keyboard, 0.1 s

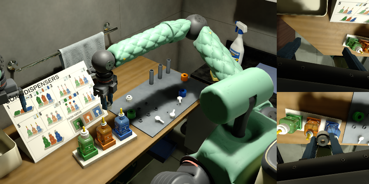R -135 748 935, 1 100 1, 45 -1 89, 33. L -456 639 741, 0 100 0, 80 0 61, 110. Camera 1776, 0 59 81, 100 1 0

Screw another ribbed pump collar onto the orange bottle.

R> a5 r1 s13 q4 x6
